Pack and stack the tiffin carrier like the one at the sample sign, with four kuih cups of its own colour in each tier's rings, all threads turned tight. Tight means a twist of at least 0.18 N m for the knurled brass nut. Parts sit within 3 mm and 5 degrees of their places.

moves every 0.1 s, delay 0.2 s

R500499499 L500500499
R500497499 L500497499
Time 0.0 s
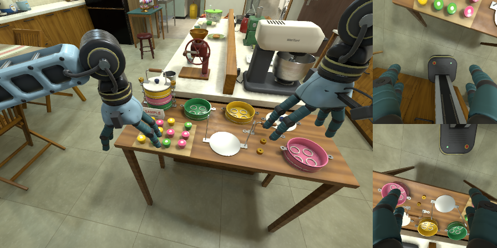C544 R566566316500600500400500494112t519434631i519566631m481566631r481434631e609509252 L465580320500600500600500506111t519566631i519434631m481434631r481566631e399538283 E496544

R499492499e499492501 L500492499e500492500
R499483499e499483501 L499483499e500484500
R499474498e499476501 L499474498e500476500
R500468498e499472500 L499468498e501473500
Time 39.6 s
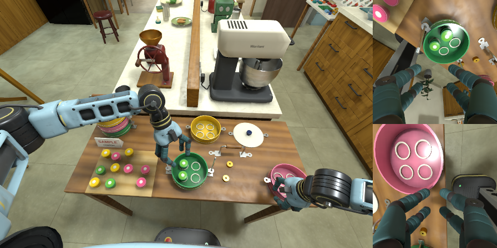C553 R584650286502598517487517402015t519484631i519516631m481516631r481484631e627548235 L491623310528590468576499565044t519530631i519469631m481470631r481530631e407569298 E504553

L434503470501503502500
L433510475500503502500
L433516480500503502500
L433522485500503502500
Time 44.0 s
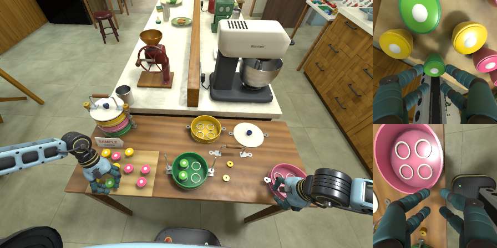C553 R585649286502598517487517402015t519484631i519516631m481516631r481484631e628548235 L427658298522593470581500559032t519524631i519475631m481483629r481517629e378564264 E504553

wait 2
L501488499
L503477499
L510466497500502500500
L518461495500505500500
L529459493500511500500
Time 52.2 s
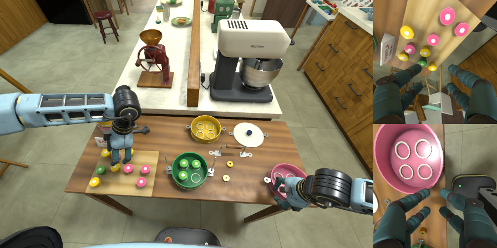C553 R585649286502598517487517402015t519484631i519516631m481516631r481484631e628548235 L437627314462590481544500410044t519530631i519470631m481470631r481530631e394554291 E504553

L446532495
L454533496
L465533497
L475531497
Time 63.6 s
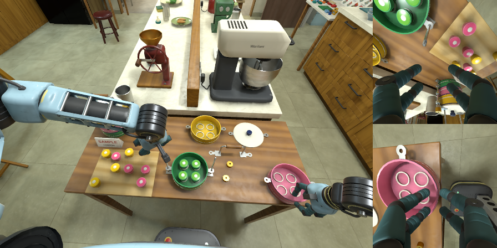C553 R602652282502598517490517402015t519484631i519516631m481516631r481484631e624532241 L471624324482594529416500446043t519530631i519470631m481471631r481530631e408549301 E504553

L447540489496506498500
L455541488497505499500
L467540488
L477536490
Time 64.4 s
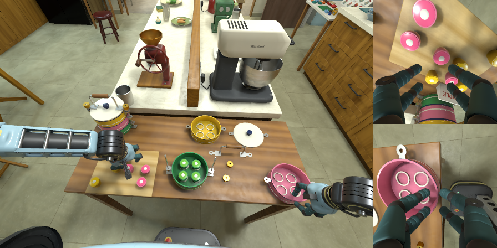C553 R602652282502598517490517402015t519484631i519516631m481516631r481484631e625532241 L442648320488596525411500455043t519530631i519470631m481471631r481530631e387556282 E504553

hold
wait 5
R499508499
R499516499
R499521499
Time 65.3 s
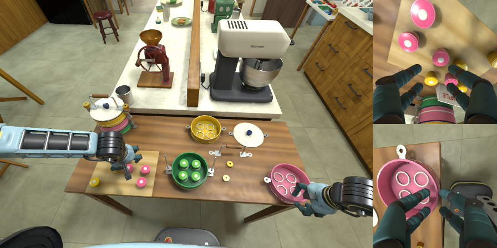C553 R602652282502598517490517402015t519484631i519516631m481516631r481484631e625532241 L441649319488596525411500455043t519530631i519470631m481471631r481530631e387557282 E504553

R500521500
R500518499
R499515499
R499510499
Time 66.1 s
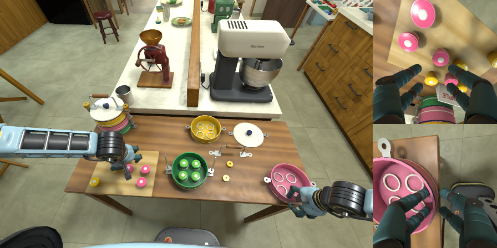C553 R602662282502599517490517402015t519484631i519516631m481516631r481484631e627545237 L441649319488596525411500455043t519530631i519470631m481471631r481530631e387557282 E504553

Rt500506500i500495500m500495500r500505500
Rt500506500i500495500m500495500r500506500
Rt500506500i500495500m500495500r500505500
Rt500500499i500495500m500495500r500506500
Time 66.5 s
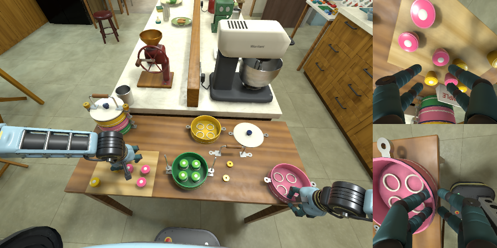C553 R602662282502598517490517402006t519490631i519512631m481512631r481488631e627546237 L441649319488596525411500455043t519530631i519470631m481471631r481530631e387557282 E504553

Rt500502499i500498499m500498499r500502499
Rt500513493i500482490m500482490r500517490
Rt500524486i500468478m500468478r500532477
Rt500530480i500460467m500460467r500539467
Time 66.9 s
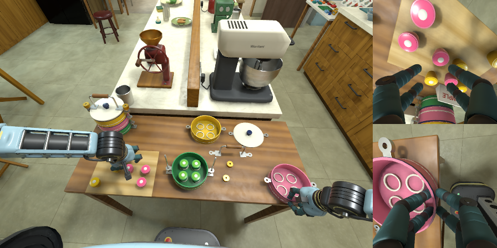C553 R602662282502598517490517402000t519492631i519508632m481508632r481492632e627545237 L441649319488596525411500455043t519530631i519470631m481471631r481530631e387557282 E504553

hold
Rt500528481i500462468
Rm500462469
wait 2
R499499500
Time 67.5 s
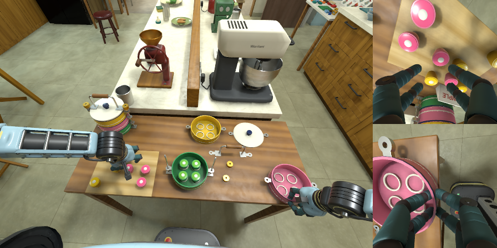C553 R602662282502599517490517402000t518495630i519507630m481506630r481494630e627546237 L441649319488596525411500455043t519530631i519470631m481471631r481530631e387557282 E504553

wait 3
R497488502
R494478506
R487470514
R479466522e497484509
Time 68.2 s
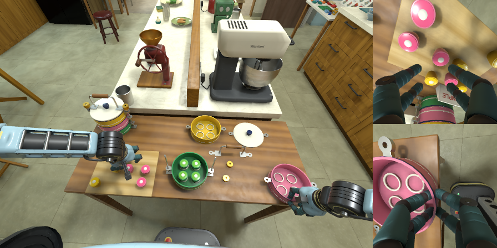C553 R602661283502599517490517402000t518495630i519507630m481506630r481494630e627545237 L441649319488596525411500455043t519530631i519470631m481471631r481530631e387557282 E504553

R469464528
R462464532501499501500
R463466529501500501500e505546482
R466470525e500581468 L500499499
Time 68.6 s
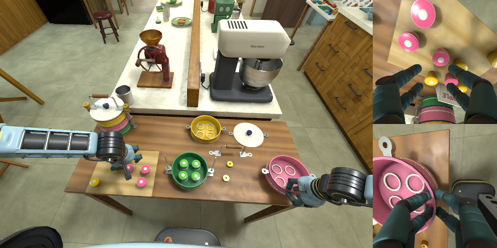C553 R596651289502599517490517402000t518495630i519506630m481506630r481494630e627540239 L441649319488596525411500455043t519530631i519470631m481471631r481530631e387557282 E504553

R468473521e492595471
R463471521e481596490
R454467523e473585515
R445463524500498500500e469569538
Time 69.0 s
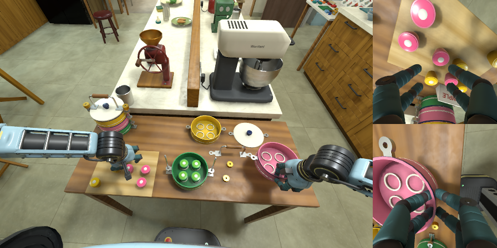C553 R584641298502599517490517402000t518495630i519506630m481506630r481494630e627560232 L441649319488596525411500455043t519530631i519470631m481471631r481530631e387557282 E504553

R440462522e465556552
R438461518e466538560
R437461513501498500500e468520565 L500500499
R436463508e469504568
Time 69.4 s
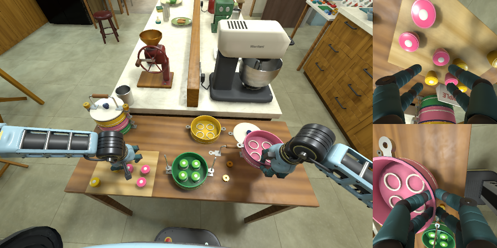C553 R569630306501599516490516402000t518495630i519506630m481506630r481494630e618585240 L441649320488596525411500455043t519530631i519470631m481471631r481530631e387557282 E504553

R436465503e468494568
R435469497501499500500e466487565
R434472493e463481562
R433477486500499500500e459476558
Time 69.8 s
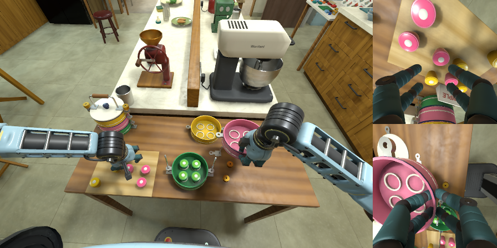C553 R548618310501599517492517402000t518495630i519506630m481506630r481494630e607590262 L442649319488596525411500455043t519530631i519470631m481471631r481530631e387557282 E504553

R433483481500499501500e456473553
R435494475500499501500e456473545
R438505471500499501500e456473538
R447519471e462477528
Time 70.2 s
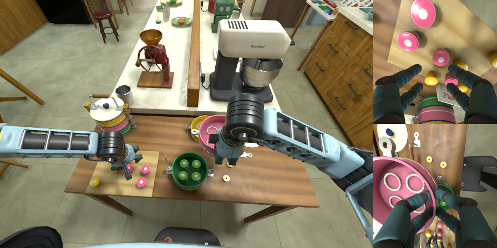C553 R526610307502598517493517402000t518495630i519506630m481506630r481494630e594583282 L442649319488596525411500455043t519530631i519470631m481471631r481530631e387557282 E504553

R459532475e471482519
R473539481e482486512
R485540488
R494531493
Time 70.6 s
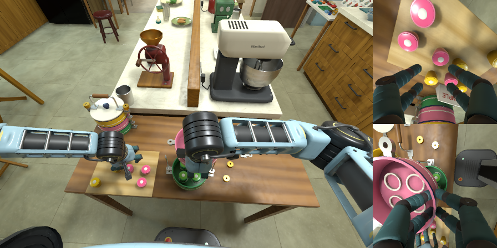C553 R507615298503598518494518402000t518495630i519506630m481506630r481494630e581575293 L442649319488596525411500455043t519530631i519470631m481471631r481530631e388557282 E504553

R498518496
R500507497
hold
hold
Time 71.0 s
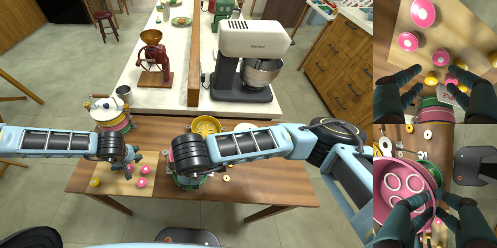C553 R503625296502598517494517402000t518495630i519506630m481506630r481494630e578575294 L442649319488596525411500455043t519530631i519470631m481471631r481530631e387557282 E504553

hold
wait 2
R502499498
R502500498
hold
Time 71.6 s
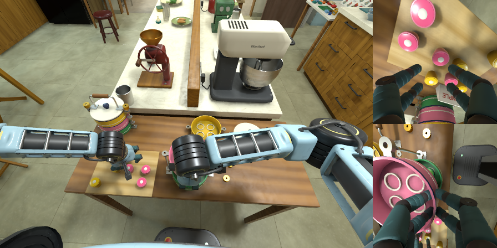C553 R503626295501599517494517402000t518495630i519506630m481506630r481494630e578575294 L442649319488596525411500455043t519530631i519470631m481471631r481530631e387557282 E504553

hold
R501499499
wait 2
R501499499501499500500
R502501499502498500500
R502503500503498500500
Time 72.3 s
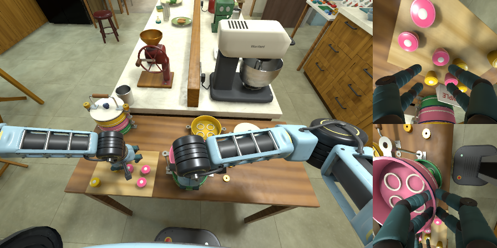C553 R503626295501599517494517402000t518495630i519506630m481506630r481494630e579575293 L442649319488596525411500455043t519530631i519470631m481471631r481530631e387557282 E504553

R502504500
R501505499
R501506499
R501506499t501527482r499539467
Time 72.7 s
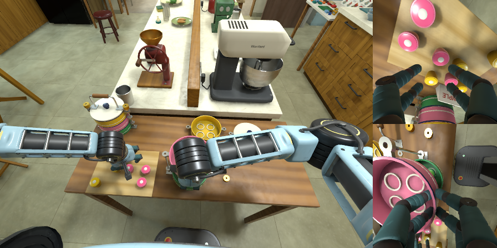C553 R504627295501598519496519402000t518495630i519506630m481506630r481494630e579575293 L442649319488596525411500455043t519530631i519470631m481471631r481530631e387557282 E504553

hold
hold
hold
hold
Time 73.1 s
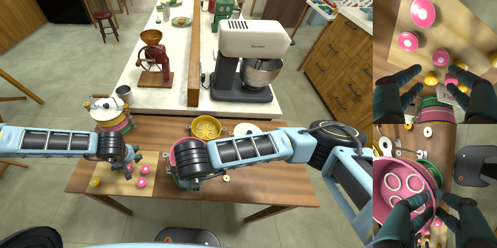C553 R504629296501598519496519402000t519495630i519506630m481506630r481494630e579576293 L442649319488596525411500455043t519530631i519470631m481471631r481530631e387557282 E504553

R500509498
R500520498
R501531498
R501535499
R501534499
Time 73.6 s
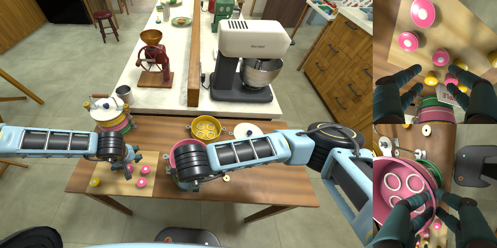C553 R503633295501598519496519402000t519495630i519506630m481506630r481494630e579577293 L442649319488596525411500455043t519530631i519470631m481471631r481530631e387557282 E504553

R501531499
R501525498
R501520498t500521487i500469478m500469478r500532477
R501512499t500508496i500488494m500488494r500512494
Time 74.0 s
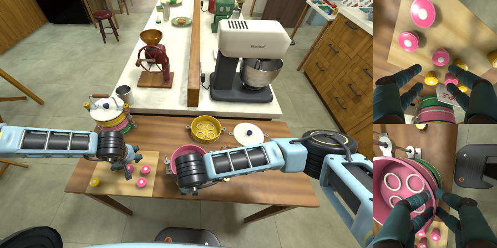C553 R503645295501598519496519402000t519495630i519506630m481506630r481494630e579582290 L442649319488596525411500455043t519530631i519470631m481471631r481530631e387557282 E504553

R501506499t500499500i500501500m500501500r500499500
Rt500497500i500503500m500503500r500497500
R501500499500500500500t500495500i500505500m500505500r500495500
Rt500492500i500508500m500508500r500492500
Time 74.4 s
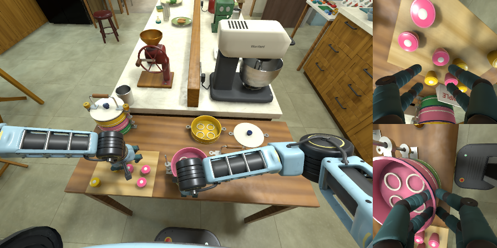C553 R503649295501598519496519402000t519493631i519508631m481508631r481492631e578584289 L442649319488596525411500455043t519530631i519470631m481471631r481530631e387557282 E504553

Rt500492500
Rt500495500i500504500r500496500
Rt500499500
hold
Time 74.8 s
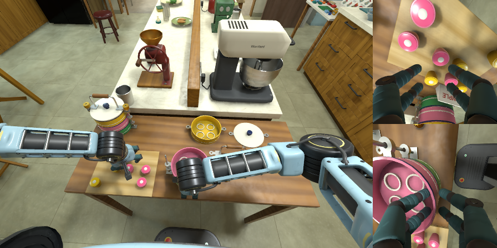C553 R504649295501598519496519402015t519484631i519515631m481515631r481485631e578584289 L442649319488596525411500455043t519530631i519470631m481471631r481530631e387557282 E504553

hold
R501489499 L510498498
R501479500 L519497498
R501472508 L529496497
R503472519 L532496497
R506478535 L532499497
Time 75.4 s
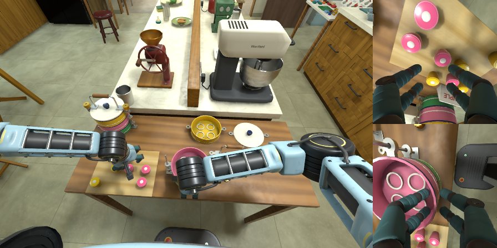C553 R504646296501598519496519402016t519484631i519516631m481516631r481484631e579583290 L444649319488596525411500455043t519530631i519470631m481471631r481530631e389557284 E504553

R511484548 L527502497
R516491556 L518503498
R521495559e513484502 L510501498
R528498559500501500500
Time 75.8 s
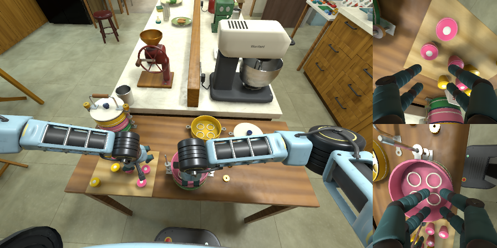C553 R505639305501598519496519402016t519484631i519516631m481516631r481484631e580578292 L454648319487596525411500455043t519530631i519470631m481471631r481530631e395559291 E504553

R534500557
R541501553
R546502549501501501500
R552504543
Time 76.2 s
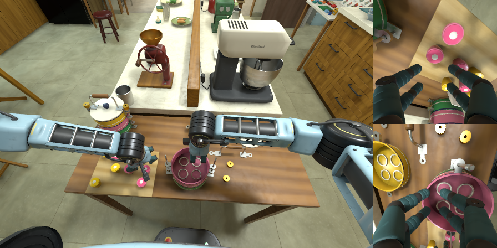C553 R513638325501598518495518402016t519484631i519516631m481516631r481484631e585573292 L456649318488596525411500455043t519530631i519470631m481471631r481530631e397559292 E504553

R556505538500502500500
R560506530
R563506524
R564507516
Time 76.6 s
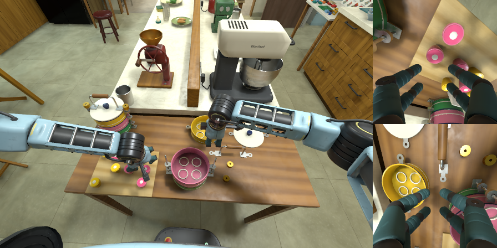C553 R529639340501598518494518402016t519484631i519516631m481516631r481484631e592571289 L456649318488596525411500455043t519530631i519470631m481471631r481530631e397559292 E504553

R564507511
R560507504500501500500
R556508500
R548509497
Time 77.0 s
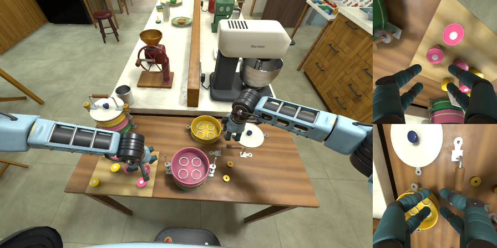C553 R550642347501598517493517402016t519484631i519516631m481516631r481484631e601570283 L456649318488596525411500455043t519530631i519470631m481471631r481530631e397559292 E504553

R539509495
R525507495
hold
hold
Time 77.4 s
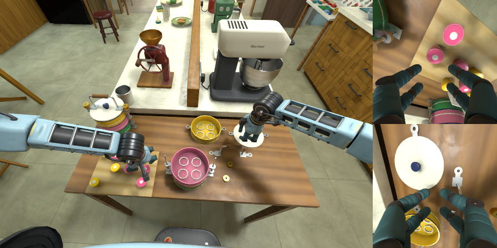C553 R566645347501599517493517402016t519484631i519516631m481516631r481484631e608569277 L456649318488596525411500455043t519530631i519470631m481471631r481530631e397559292 E504553

hold
R500499499
hold
hold
hold
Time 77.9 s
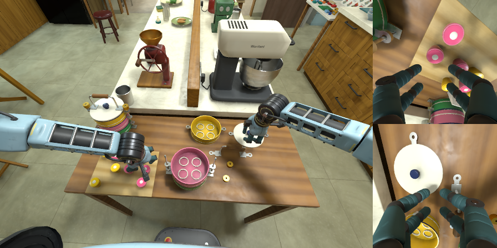C553 R570646346501599517493517402016t519484631i519516631m481516631r481484631e609569275 L456649318488596525411500455043t519530631i519470631m481471631r481530631e397559292 E504553

R499499499
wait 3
L499508499
L499516499
L499521499
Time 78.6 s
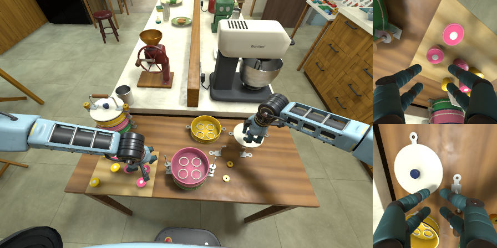C553 R569645346501599517493517402016t519484631i519516631m481516631r481484631e609569275 L456649318488596525411500455043t519530631i519470631m481471631r481530631e397559292 E504553

L500521499
L500519499
L500516498
hold
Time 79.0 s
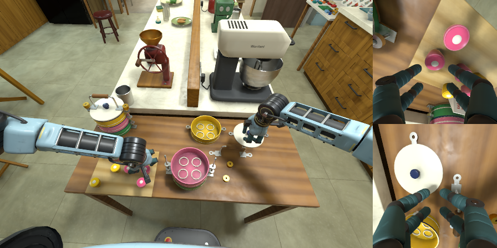C553 R569645346501599517493517402016t519484631i519516631m481516631r481484631e609569275 L456656318488596524411500455043t519530631i519470631m481471631r481530631e398562293 E504553

L500505498
hold
Lt500495500i500506500m500504500r500495500
Li500510500
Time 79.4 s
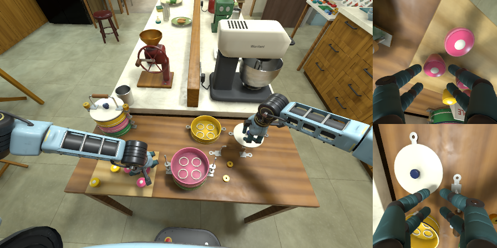C553 R569645346501599517493517402016t519484631i519516631m481516631r481484631e609569275 L456659318488596525411500455043t519530631i519470631m481471631r481530631e399564293 E504553

Lt500495500i500505500
Lt500495500i500505500m500504500r500495500
Lt499500500i500499500m500504501r500495500
Lt500501500m500504501
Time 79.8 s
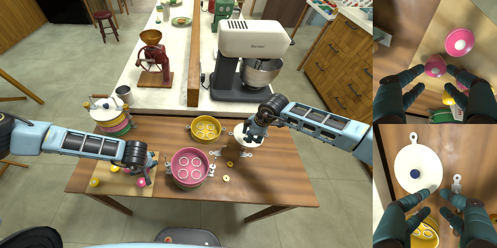C553 R569645346501599517493517402016t519484631i519516631m481516631r481484631e609569275 L456659318488596525411500455034t519526631i519475631m481474631r481525631e399564293 E504553

Lm500504500r500497500
Lt500495499i500507498m500503499r500497499
Lt500492498i500511497m500506498r500493498
hold
Li500510498
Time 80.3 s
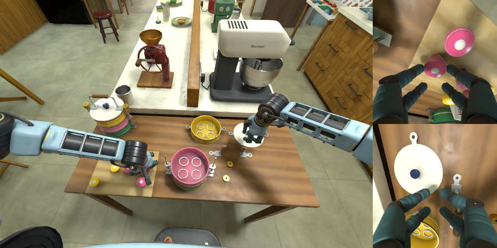C553 R569645346501599517493517402016t519484631i519516631m481516631r481484631e609569275 L456659318488596525411500455035t519526631i519475631m481479631r481520631e399564293 E504553

hold
hold
L500489499
L501479498
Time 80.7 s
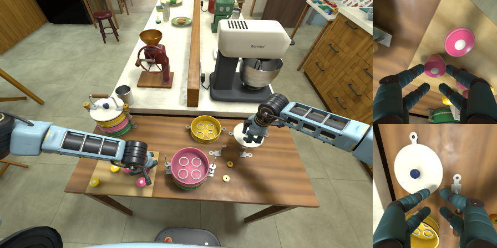C553 R569645346501599517493517402016t519484631i519516631m481516631r481484631e609569275 L456659318488596525411500455032t519524631i519476631m481484629r481515629e399564293 E504553

L504468495
L508462490500499500500
L515457485500497500500
L522454480500495500500e508484509
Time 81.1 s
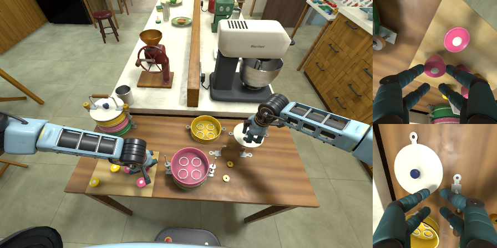C553 R569645346501599517493517402016t519484631i519516631m481516631r481484631e609569275 L456654318488596525411500455032t519524631i519476631m481484629r481514629e398562293 E504553

Re499497502 L530454477500493500500e518485516
L537455475500492500500
L545459477500491500500
L551464479500491500500
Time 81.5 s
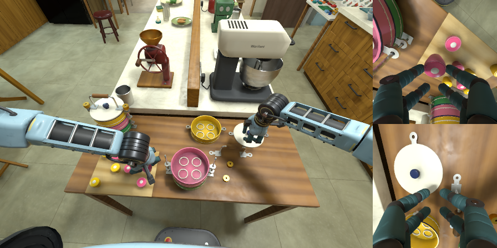C553 R569645346501599517493517402016t519484631i519516631m481516631r481484631e609569275 L463639312487596524413501451032t519524631i519476631m481484629r481514629e399557295 E504553

L556472484499492500500
L560479489499492500500
L562490496500492500500
L561499503500492500500
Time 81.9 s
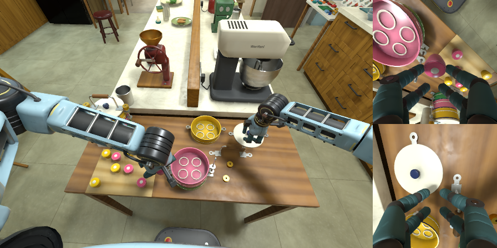C553 R569646346501599517493517402016t519484631i519516631m481516631r481484631e609569275 L478627306484596523418500443032t519524631i519476631m481484629r481514629e414555303 E504553

L554510508500493499500
L545518511500495499500
L532525511
L520527509
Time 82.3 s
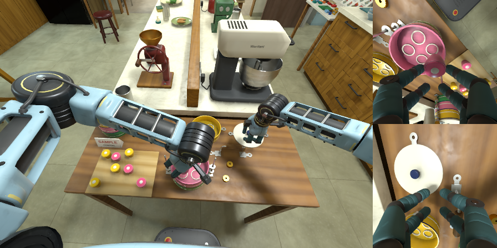C553 R569646346501599517493517402016t519484631i519516631m481516631r481484631e609569275 L498626306481596521424499435032t519524631i519476631m481484629r481514629e435557309 E504553

L510520506
L503512503
hold
hold
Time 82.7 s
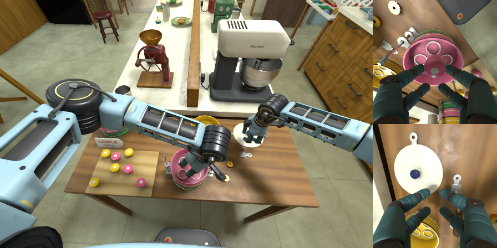C553 R569646346501599517493517402016t519484631i519516631m481516631r481484631e609569275 L507633309481596520425499433032t519524631i519476631m481484629r481514629e444561308 E504553

hold
hold
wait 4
L499510499
L499520499
